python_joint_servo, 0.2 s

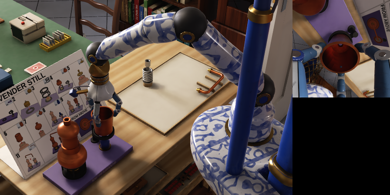R joints -75 37 -29 94 21 55 81, 349 405 170, 0 1 -100, 74 -67 -1, 66, tips 0 -44 146, 34 19 146, -35 20 146. Torso joints 528. Base. Camera -781 841 1221, 68 -37 -63, -48 -88 0
arm.servo_j([-1.306, 0.640, -0.501, 1.634, 0.367, 0.958, 1.407])
arm.gripper.move(0.066)
arm.move_thumb(0.000, -0.044, 0.146)
arm.move_index(0.034, 0.019, 0.146)
arm.move_middle(-0.035, 0.020, 0.146)
torso.move(0.528)
base.move(0.000, 0.000, 0.000)

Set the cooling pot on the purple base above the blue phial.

arm.servo_j([-1.303, 0.650, -0.496, 1.639, 0.372, 0.944, 1.404])
arm.gripper.move(0.051)
arm.move_thumb(0.000, -0.029, 0.143)
arm.move_index(0.012, 0.009, 0.139)
arm.move_middle(-0.013, 0.010, 0.139)
